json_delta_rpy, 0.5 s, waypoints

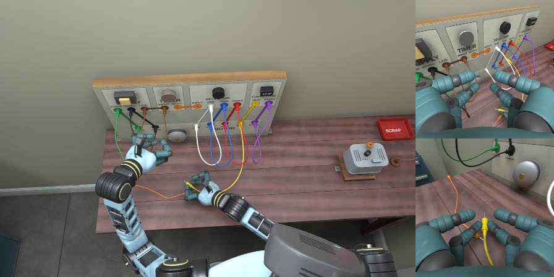R 430 212 862, 59 71 -39, 77 -64 0, 25, tips 19 -21 109, 19 21 110, -19 11 132, -19 -11 132. L 471 287 1140, 78 -45 -43, -50 -86 0, 25, tips 19 20 109, 19 -21 109, -19 -17 131, -19 17 131. Base. Camera 29 167 1996, 46 -3 -89, -6 -100 0

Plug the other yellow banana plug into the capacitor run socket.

{"right": {"position": {"x": -34.4, "y": -69.8, "z": 101.4}, "rotation": {"roll": -0.7, "pitch": 0.6, "yaw": -12.8}, "grip": 0.23, "thumb": {"thumb_x": 0.0, "thumb_y": -0.4, "thumb_z": -0.3}, "index": {"index_x": 0.0, "index_y": 0.0, "index_z": 0.2}, "middle": {"middle_x": 0.0, "middle_y": -13.5, "middle_z": -5.8}, "ring": {"ring_x": 0.0, "ring_y": 13.7, "ring_z": -5.8}}, "left": {"position": {"x": 0.0, "y": -0.1, "z": 0.0}, "thumb": {"thumb_x": 0.0, "thumb_y": -0.5, "thumb_z": -0.7}, "index": {"index_x": 0.0, "index_y": -0.2, "index_z": 0.1}, "middle": {"middle_x": 0.0, "middle_y": 0.1, "middle_z": 0.0}, "ring": {"ring_x": 0.0, "ring_y": -0.1, "ring_z": 0.1}}, "base": {"forward": 0.1, "left": 0.0, "turn_left": 0.0}}
